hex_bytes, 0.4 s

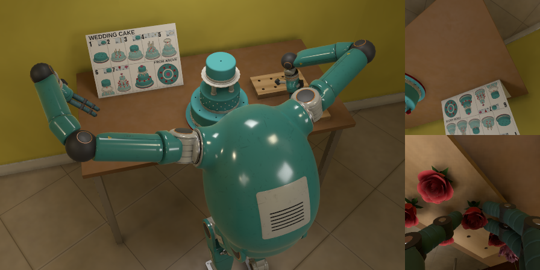R 424 1329 1334, 26 96 -11, 41 0 91, 23, tips 0 -20 146, 12 20 147, -12 20 146. L -486 1079 1072, 13 94 32, -93 0 38, 126, tips 0 102 126, 12 -101 129, -12 -102 128. Base. Camera 2104, 0 76 65, 100 0 0

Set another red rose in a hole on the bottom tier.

7DB7FD772800800800F108008167F98007EC7FC8007F27FD800800800800800800000800800800800800800800800800800800800
